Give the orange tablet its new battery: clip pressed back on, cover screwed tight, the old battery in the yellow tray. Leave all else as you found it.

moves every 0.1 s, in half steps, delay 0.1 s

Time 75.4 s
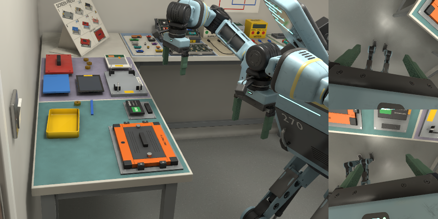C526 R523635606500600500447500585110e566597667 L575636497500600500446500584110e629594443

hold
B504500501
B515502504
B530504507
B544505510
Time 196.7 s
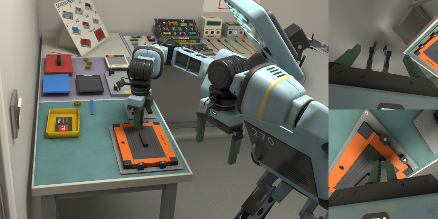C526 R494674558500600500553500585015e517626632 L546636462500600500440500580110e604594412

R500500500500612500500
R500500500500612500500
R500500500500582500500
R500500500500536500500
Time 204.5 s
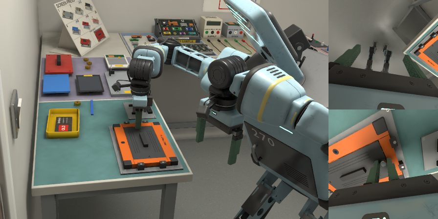C526 R493674558500600500472500596020e517625631 L546636462500600500440500580110e604595412

R500500500500388500500
R500500500500388502500
R500500500500388502500
R502500500500388500500
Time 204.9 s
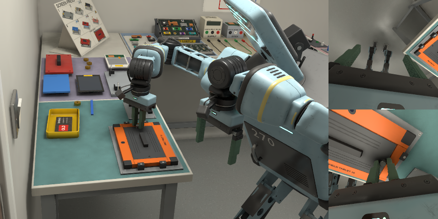C526 R493674558500600499410500543020e517625632 L546636462500600500440500580110e604595412

R500500500502388500500
R500500500502388500500e498506498 Le500498500
R500500500500388500500
R500502502500386500500
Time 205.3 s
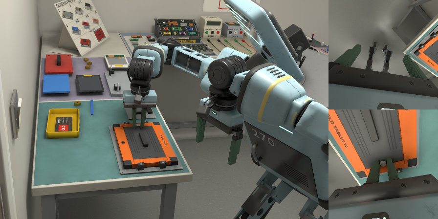C526 R494674558500600500413500450020e517625631 L546636462500600500440500580110e604594412

R500500500500386502500
R500500500500388502500
R500500500500388500500
R500500500500388500500
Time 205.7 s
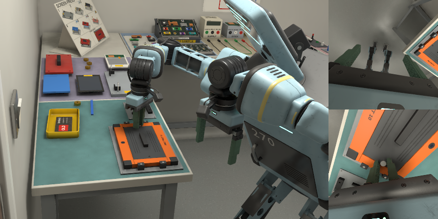C526 R494674558500600500470500404020e517625632 L546636462500600500440500580110e604594412

R500500500500388500500
R500500500500386500500
R500500500500386502500
R500500500500394502491
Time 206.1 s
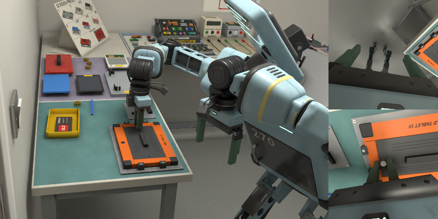C526 R494674558500600500553500415020e517625632 L546636462500600500440500580110e604594412

R500500500500466500500
R500500500500554500500
R500500500500600500500
R500500500500612500495
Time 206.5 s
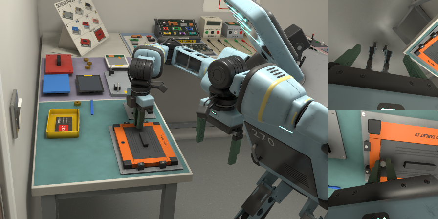C526 R494674558499600500536500407015e517625632 L546636462500600500440500580110e604594412

R500500500500614498500
R500500500498612498500
R500500500500612500500
R500500500500612500500e498506500
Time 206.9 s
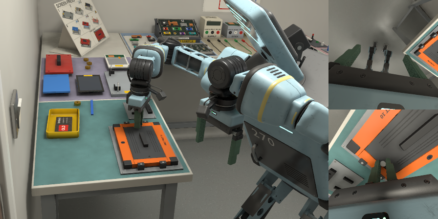C526 R494674558500600500453500412015e517624631 L546636462500600500440500580110e604594412

R500500500500612500500
R500500500498612500500
R500500500498612500500
R500500500500614500500
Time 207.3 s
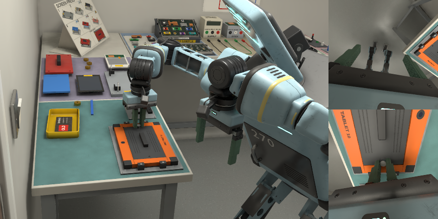C526 R494674558500600499403500477014e517625632 L546636462500600500440500580110e604595412

R500500500500614500500
R500498500500612500500
R500498500500612500500
R500498500500612500500
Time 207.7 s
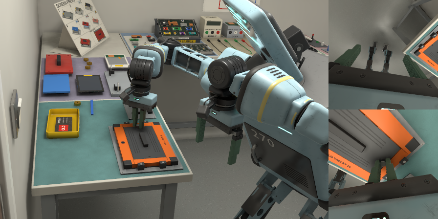C526 R494674558500600500426500567014e517625631 L546636462500600500440500580110e604595412

R500498500498612500500
R500498500498612500500
R500498500500612500500
R500498500500612498500
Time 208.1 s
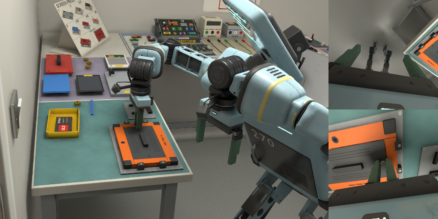C526 R493674558500600500501500600014e517624631 L546636462500600500440500580110e604595412

R500498500498614500500e498506502
R500498500498614500500
R500498500498612500500
R500498500500612500500
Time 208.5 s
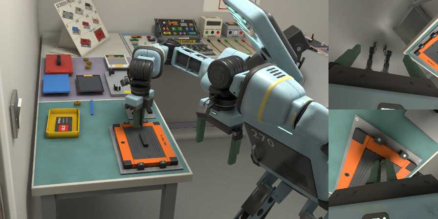C526 R493674558500600500570500572014e517625632 L546636462500600500440500580110e604595412

R500498500500612500500
R500498500500582500500
R500498500500536500500
hold
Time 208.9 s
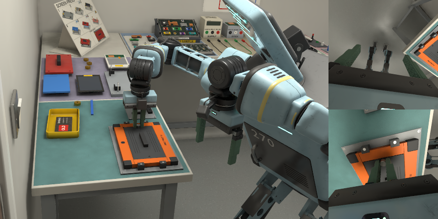C526 R494674558500600500598500522015e517625631 L546636462500600500440500580110e604595412

hold
R500498500500454500510
R500498500500406500505
R500500500500388500500
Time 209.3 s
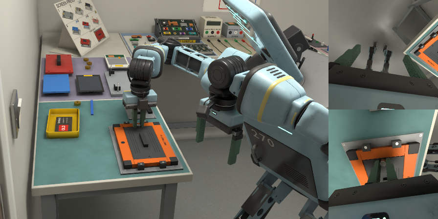C526 R493674558500600500585500553020e517624632 L546636462500600500440500580110e604595412

R500502500500388500500
R500500500500388500500
R500500500500388500500
R500500500500388500500
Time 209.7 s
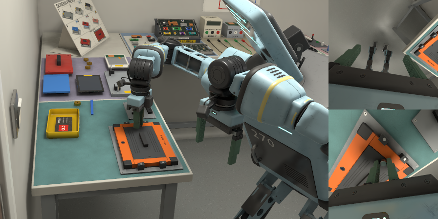C526 R493674558500600500515500599020e517624632 L546636462500600500440500580110e604595412

R500500500500388502500
R500500500500386502500
R500500500500386500500
R500500500502388500500
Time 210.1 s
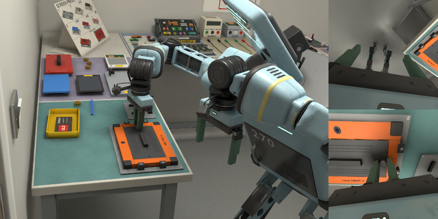C526 R493674558500600499435500576020e517624632 L546636462500600500440500580110e604595412

R500500500502388500500
R500500500500388500500
R500500500500388500500
R500500500500388502500e498508502
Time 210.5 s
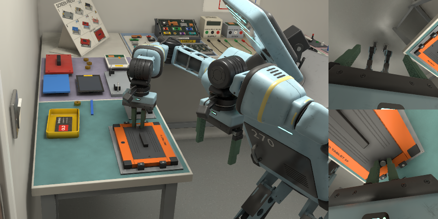C526 R493674558500600500400500501020e517624632 L546636462500600500440500580110e604595412

R500500500500388502500
R502502502500388500500
R500500500500388500500
R500500500502388500500
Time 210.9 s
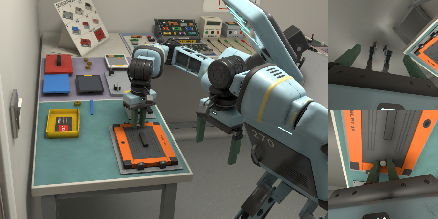C526 R494674558500600499433500425020e517625632 L546636462500600500440500580110e604595412

R500500500500388502500
R500500500500388500500
R500500500500388500500
R500500500500386500500
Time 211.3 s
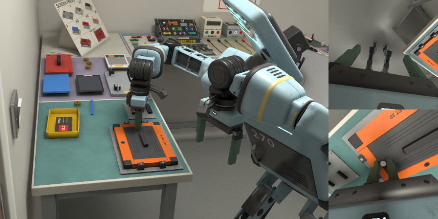C526 R494674558500600500512500401020e517624632 L546636462500600500440500580110e604595412

R500500500500386502500
R500500500500394502480
R500500500500464500500
R500500500500554500500
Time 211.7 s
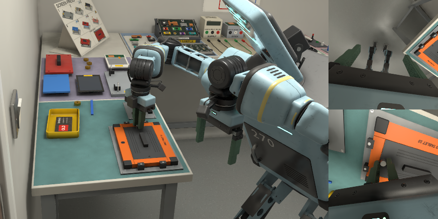C526 R494674558500600500568500427015e517624632 L546636462500600500440500580110e604595412

R500500500500600500500
R500500500500610500500e496504500
R500500500500612498500
R500500500498612498500
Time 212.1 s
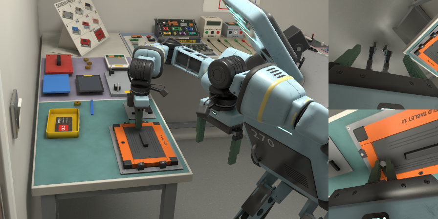C526 R494674558500600500495500400014e517625632 L546636462500600500440500580110e604595412

R500500500500612500500
R500500500500610500500
R500500500500610500500
R500500500500612500500
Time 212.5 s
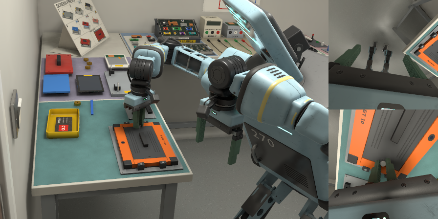C526 R494674558500600500422500437014e517624632 L546636462500600500440500580110e604595412

R500500500500612500500
R500500500500610500500
R500500500498610500500
R500500500498612500500
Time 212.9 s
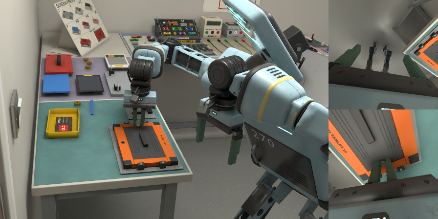C526 R494674558500600500401500516014e517624632 L546636462500600500440500580110e604595412

R500500500500612500500
R500498500500610498500e496506502
R500498500498610498500
R500498500498612500500
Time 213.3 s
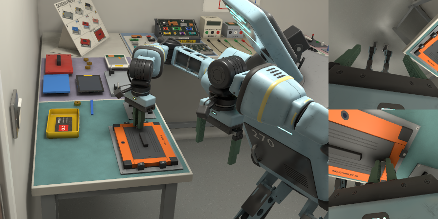C526 R494674558500600500447500585014e517625632 L546636462500600500440500580110e604595412

R500498500500612500500
R500498500500610500500
R500498500500610500500
R500498500500610500500
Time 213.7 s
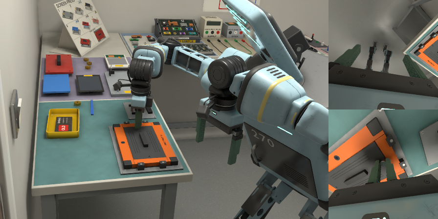C526 R494674558500600500528500596014e517624631 L546636462500600500440500580110e604595412

R500498500498612500500
R500498500498612500500
R500498500500610500500
R500498500500608500500
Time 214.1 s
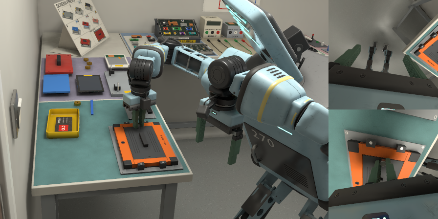C526 R494674558500600500590500543014e517624632 L546636462500600500440500580110e604595412

R500498500500574500500
R500498500500528500500
hold
hold
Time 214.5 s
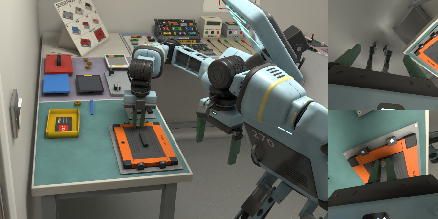C526 R494674558500600500599500511014e517624632 L546636462500600500440500580110e604595412

R500498500500454500510
R500498500500406500506
R500500500500388500500
R500502500500388500500
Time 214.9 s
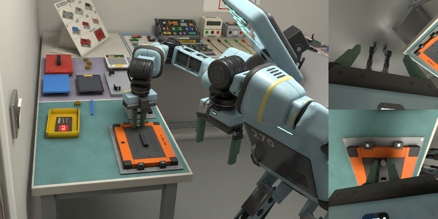C526 R493674558500600500578500563020e517624632 L546636462500600500440500580110e604595412

R500502500500388500500
R500500500500388500500
R500498500500388500500e498506500
R500500500500388500500
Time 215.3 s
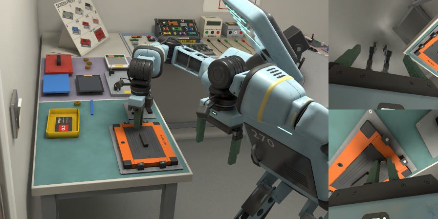C526 R493674558500600499504501600020e517624632 L546636462500600500440500580110e604595412

R500502502502388500500
R500500500500388502500
R500500500500440502480
R500500500500530500500
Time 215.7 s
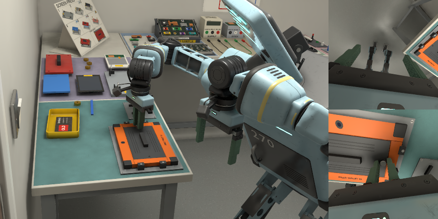C526 R493674558500600499439500579019e517625632 L546636462500600500440500580110e604595412

R500500500500590498500
R500500500500610500500
R500500500500612500500
R500500500500612500500
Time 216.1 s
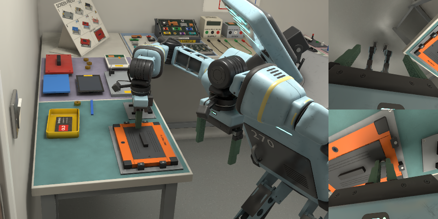C526 R494674558500600500510500599014e517624632 L546636462500600500440500580110e604595412

R500500500500612500500
R500500500498612500500
R500500500498612500500
R500500500498612500500e498506502
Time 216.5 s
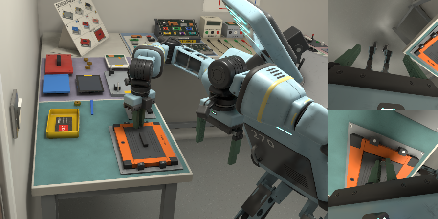C526 R494674558500600500581500558014e517624632 L546636462500600500440500580110e604595412

R500500500500604500500
R500500500500472500500
hold
hold
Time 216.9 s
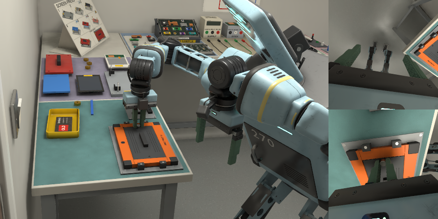C526 R494674558500600500588501548015e517624632 L546636462500600500440500580110e604595412

hold
hold
R500500500500498500510
R500500500500498500509
hold
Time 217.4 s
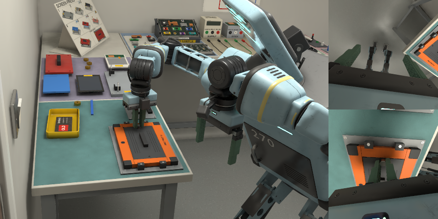C526 R494674558500600500586501551024e517624632 L546636462500600500440500580110e604595412

hold
R500496500
R500482502
R501470510500492500500
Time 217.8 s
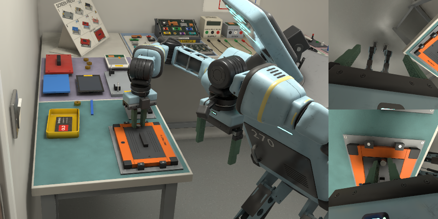C526 R494672558500600500586501551023e517624632 L546636462500600500440500580110e604595412

R504466537500468500500
R506472559502448500500
R508484565502444500500e535570530
R506490563502446500500
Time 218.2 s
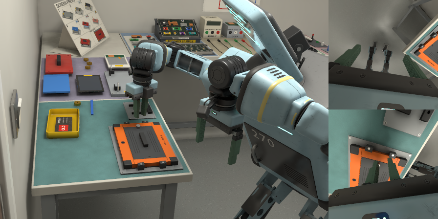C526 R495666569500600500565501576023e523634637 L546636462500600500440500580110e604595412

R506494559502448500500
R506496557502450500500e534540517
R507498555502454500500e542514526
R505498555502458500500e543500528
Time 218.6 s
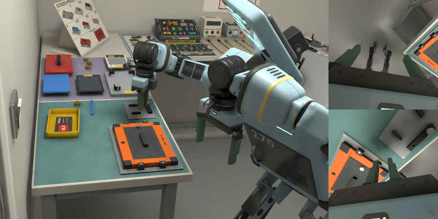C526 R496665582499600500532500595023e531644642 L546636462500600500440500580110e604595412

R505500553502458500500e542496524
R505500551502458500500e544496524
R506502557500450500500e550498523
R507504569500434500500e562502526
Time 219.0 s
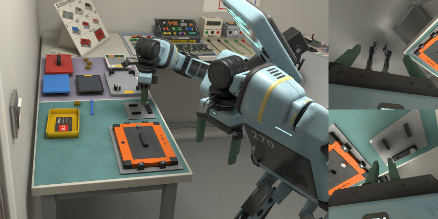C526 R498665594499600500498500600023e542644648 L546636462500600500440500580110e604595412

R508508577502424500500e566502525
R507512571502418498500e562486522
R506514559502414498500e560464522
R504518543502418500500e551468517
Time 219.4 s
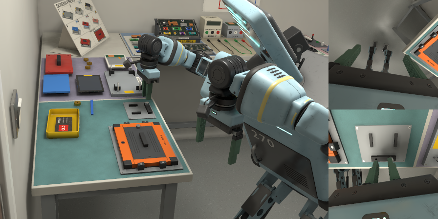C526 R499668609500600500441500581023e556640653 L546636462500600500440500580110e604595412

R503522526502428500500e529490507
R501516514500452500500
R500508504
R500502500500496500500
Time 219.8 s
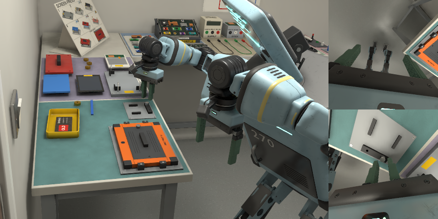C526 R500671613500600500416500555023e560640654 L546636462500600500440500580110e604595412

hold
Re504490500 Le500494498
R502508498500502500500
R504522496
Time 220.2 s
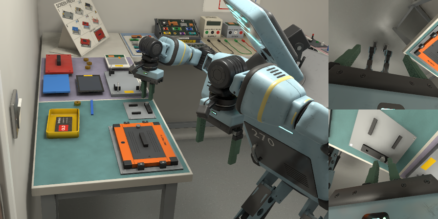C526 R500672613500600500416500555023e561638654 L546636462499600500440500580110e604594412

R504526498500502500500
R500522500
R500516500
R500508500
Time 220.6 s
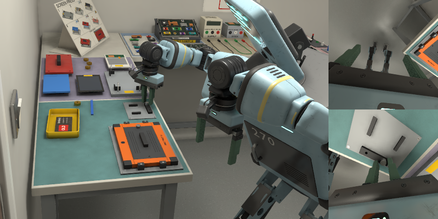C526 R500677613500600500417500556023e563639654 L546636462500600500440500580110e604594412

R500504498
hold
R500500500
R500498500500500500477
hold
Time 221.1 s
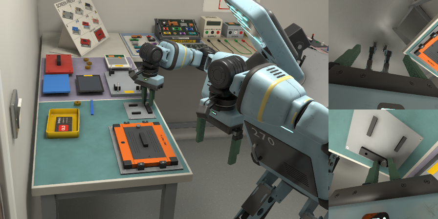C526 R500677612500600500417500556023e563639654 L546636462500600500440500580110e604594412

R500500500
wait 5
R498502500
hold
hold
R500488498500474500500
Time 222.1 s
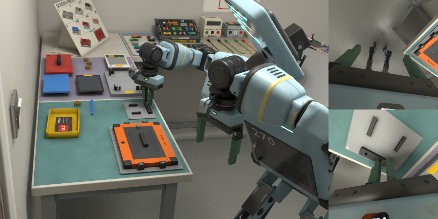C526 R500677612500600500417500556014e562639654 L546636462500600500440500580110e604594412

R501472492500444500500
R501466466500422500500
R504468436500410500500e453486491
R505474408500404500500e431480483
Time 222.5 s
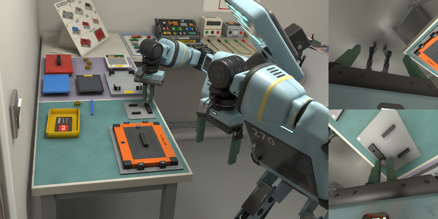C526 R501671605500600500400500504014e556638653 L546636462500600500440500580110e604594412

R505482388500404500500e414478475
R506486378500404500500
R508490376500404498500
R506490374500404498500
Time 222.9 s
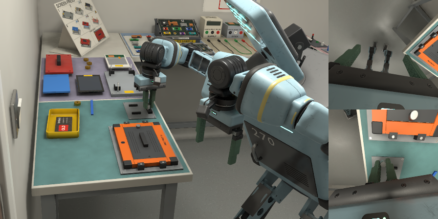C526 R502667579500600501424500435014e535632645 L546636462500600500440500580110e604594412

R506492374498404500500
R506496374498406500500
R506498374498406500500
R506498374498404500500e414468393
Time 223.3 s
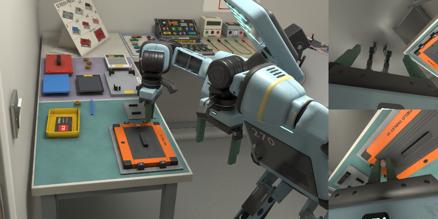C526 R503666551500600501487501401014e512624626 L546636462500600500440500580110e604594412

R506498376498404500500e425478384
R506502382498404500500e439484385
R502502394498404500500e456478395
R503502410498404500500e471476411
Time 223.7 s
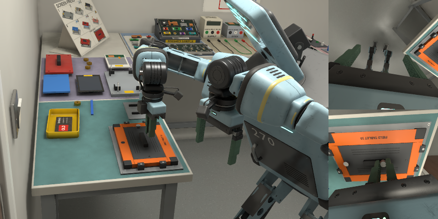C526 R505666525500600501558500418014e498619601 L546636462500600500440500580110e604594412

R501504428498408500500
R501508450498420500500
R501512470500436502500
R499508486500462502500
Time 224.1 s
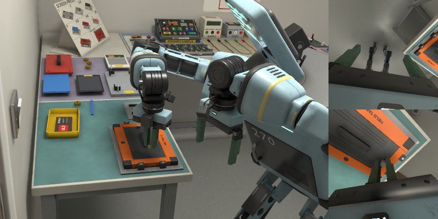C526 R505668513500600501594500466014e495617589 L546636462500600500440500580110e604594412

hold
hold
hold
R500510502498502498500
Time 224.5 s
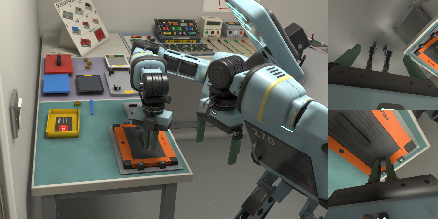C526 R505668513499600500596501472014e495617589 L546636462500600500440500580110e604594412

R500518502
R498518502e498518500
R500514500e498516500
R500514500e500504502
